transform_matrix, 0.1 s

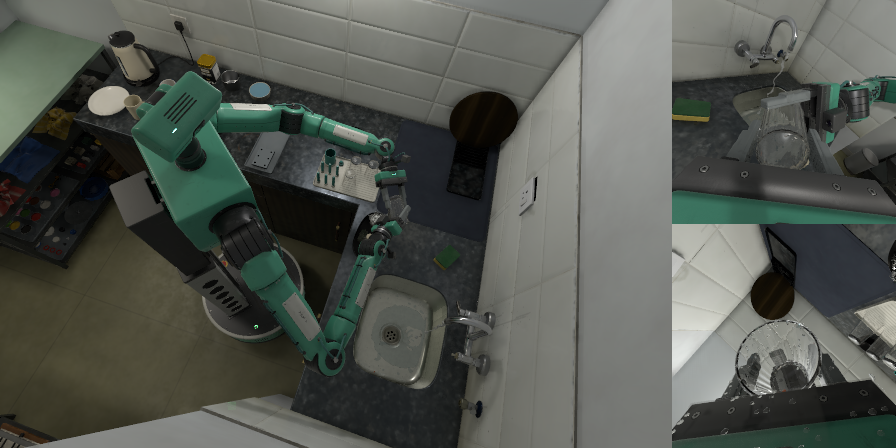R 611 -302 1099, 90 40 -19, -38 47 -80, 67. L 608 -279 1119, -32 -88 -35, -93 22 30, 61. Base. Camera 64 -646 2223, 26 34 -91, 84 -54 4
right matrix: 0.227 -0.377 0.898 0.611 -0.791 0.466 0.396 -0.302 -0.568 -0.800 -0.192 1.099; gripper: 0.067
left matrix: 0.189 -0.929 -0.319 0.608 -0.417 0.218 -0.882 -0.279 0.889 0.300 -0.346 1.119; gripper: 0.061
base: 0.000 0.000 0.000

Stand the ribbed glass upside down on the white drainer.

right matrix: 0.229 -0.378 0.897 0.611 -0.790 0.466 0.398 -0.302 -0.568 -0.800 -0.192 1.100; gripper: 0.057
left matrix: 0.189 -0.930 -0.317 0.609 -0.417 0.216 -0.883 -0.279 0.889 0.299 -0.347 1.119; gripper: 0.052
